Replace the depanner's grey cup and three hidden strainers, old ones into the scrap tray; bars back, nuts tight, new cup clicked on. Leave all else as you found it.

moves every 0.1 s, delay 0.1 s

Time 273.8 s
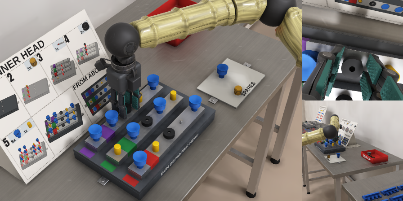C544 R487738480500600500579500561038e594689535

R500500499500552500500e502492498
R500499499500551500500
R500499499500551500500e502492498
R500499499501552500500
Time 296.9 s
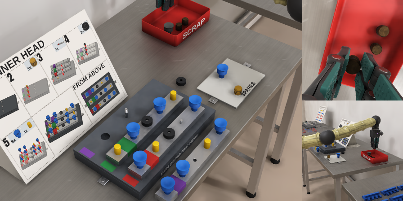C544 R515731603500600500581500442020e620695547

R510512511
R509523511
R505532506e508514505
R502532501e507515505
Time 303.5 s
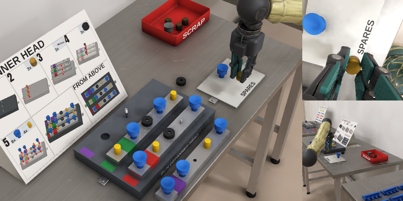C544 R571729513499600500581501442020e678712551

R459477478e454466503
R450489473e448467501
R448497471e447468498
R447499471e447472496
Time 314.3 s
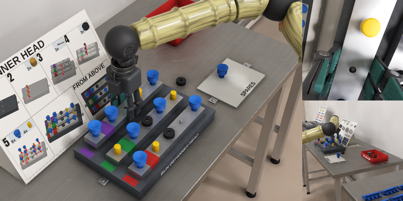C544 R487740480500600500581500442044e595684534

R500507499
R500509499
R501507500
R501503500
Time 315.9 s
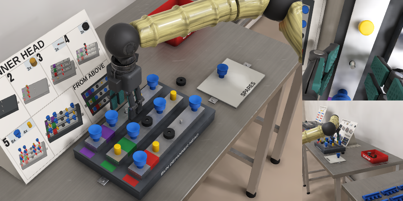C544 R488733480500600500583500444046e596682534

R524468526500480500500e528498512
R536488541500470500500e541512522
R542499549500465499500e548519525
R543501549500464499500e549521523
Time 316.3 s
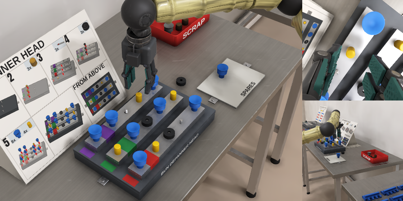C544 R502724496500600500598500480046e612685542

R542500546500465499500e547519519
R543500546500465499500e548520517
R543502547500464500500e547521514
R540507545501466500500e545523512
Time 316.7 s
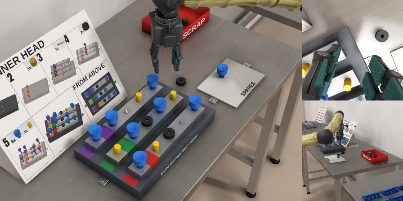C544 R520725516499600499594501533046e633694549

R529523532501476499500
R516540517500486499500
R505542507500494499500
R502530502
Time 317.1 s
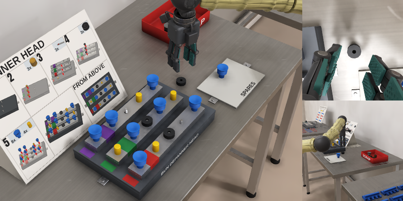C544 R528740526500600499583500555046e644702552

R501515499
hold
hold
hold
R499509500
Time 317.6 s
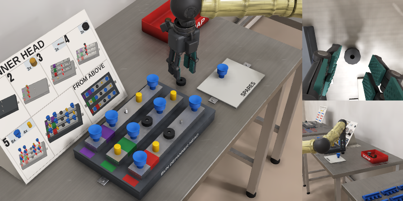C544 R528742526500600500583500555046e645704552

R499517499
R500521499
R500519499e502510502
R500516499
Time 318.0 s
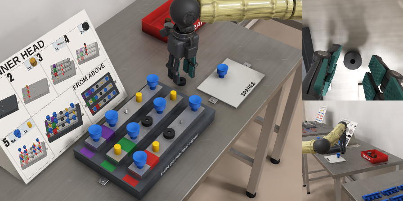C544 R528749526500600500584500555046e645706553

R499512500
R500506500
hold
R500499499
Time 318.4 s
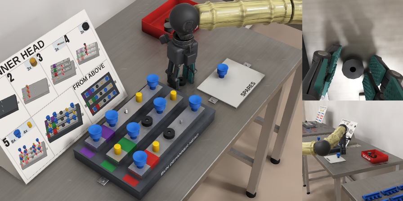C544 R528754526500600500583500555046e645708553

hold
R500499499501500500471
hold
R500499500500500500500
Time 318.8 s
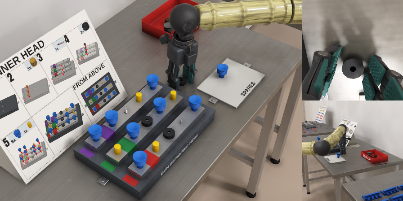C544 R528753526500600500583500555028e645707553

hold
R500498499
R500486499
R500470499
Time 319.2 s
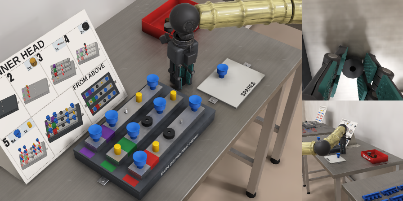C544 R528751526500600500584500555027e645707553

R500455499
R499447497500499500500e491483496
R491449489500492499500e482482495
R482458479500485499500e473482494
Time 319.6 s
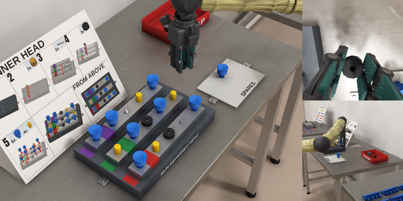C544 R527731525500600500581501559027e641700552

R471476467500476499500
R463491459500469500500
R460499455500467500500e455489489
R460499455500467501500e453492487
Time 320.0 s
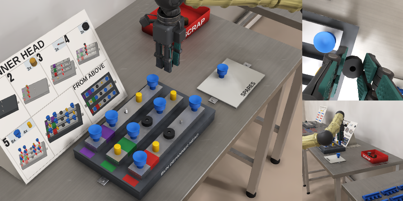C544 R512724509501600500550500587027e623693547

R461499455500466501500e453492485
R461499455500466501500e453493483
R461499455500467501500e453494481
R463501458500469500500e455496480
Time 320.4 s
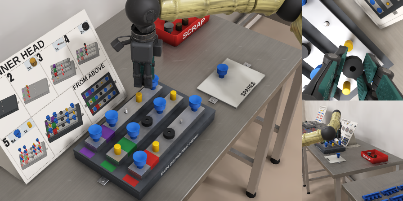C544 R496724489500600500502500600027e603689540

R472511468500476500500e467503486
R483521480499485501500
R493522492499493501500
R498518498
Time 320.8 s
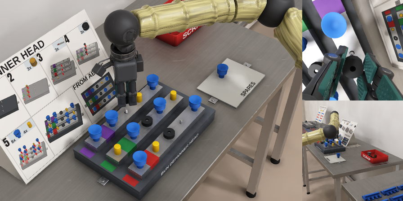C544 R487731480500600500476500597027e592691536

R500509499
hold
hold
hold
R500504500
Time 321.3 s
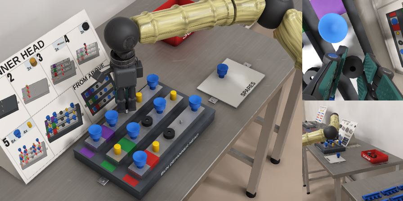C544 R487733479500600500476500597027e593692536

R501508500
R501510500
R500510500
hold
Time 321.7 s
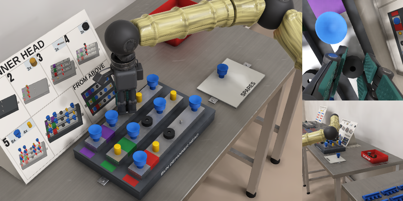C544 R487737479500600500476500597027e593694536

R500502500
hold
hold
R500501500500522500500e500501500
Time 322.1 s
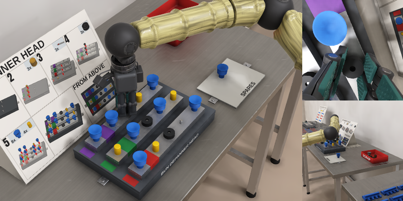C544 R487737479500600500476500597027e593694536

R500501500500544500500
R500501500500553500500e502493499
R500501500500553500500
R500501500500553500500e502493499
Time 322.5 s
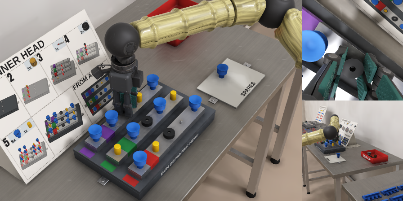C544 R487738479500600500545500589027e593691536

R500501500500553500500
R500501500500554500500e502492498
R500501500501553500500
R500501500501553500500e502492498
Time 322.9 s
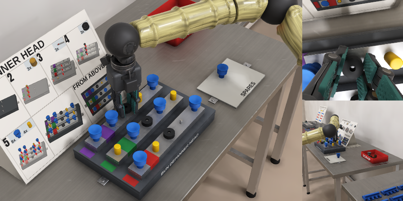C544 R487738479500600500595500530027e594687535

R500501500501553500500
R500501500501553500500e502490497
R500501500501553500500
R500501500501553500500e501490497
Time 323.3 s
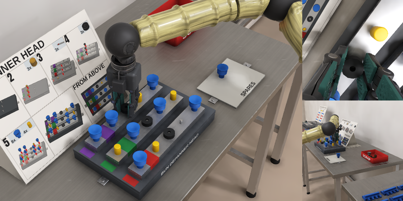C544 R487738479500600499588500453027e595683534

R500501500501553500500
R500501500501553500500e501489496
R500501500501553500500
R500501500501553500500e501488495
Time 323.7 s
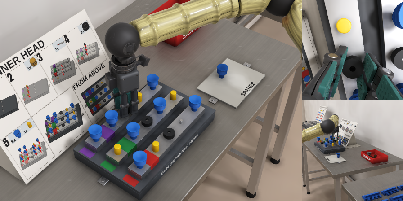C544 R487738479500600500528500404027e596678532

R500501499501552500500
R500501499500552500500e501487494
R500501499500553500500e501488494
R500501499501553500500e501487494
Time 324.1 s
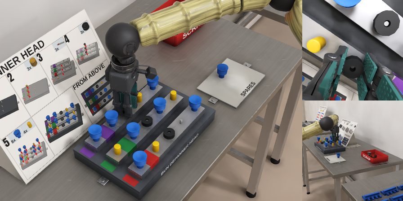C544 R487738480500600500451499413027e597673530

R500501499500553500500
R500501499500553500500e501485492
R500501499500553499500e500487492
R500501499500553500500
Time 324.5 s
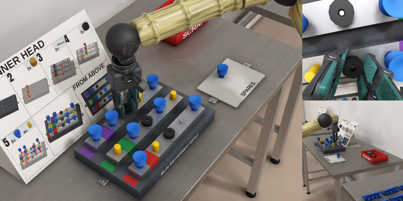C544 R487738480500600500401500483027e598666527

R500501499500553500500e501483490
R500501499500552499500e500485490
R500500499500552500500e500484489
R500500499500543500500
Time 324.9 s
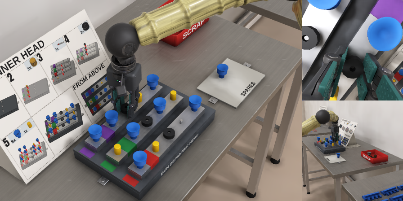C544 R487738480500600500413500550027e598659523

R500500499500522500500
R500500499500506500500
hold
hold
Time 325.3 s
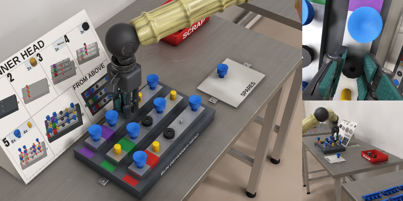C544 R487738480500600500425500566027e599656521

R500500499500500500510
hold
hold
hold
R500500500500490500500e499506504
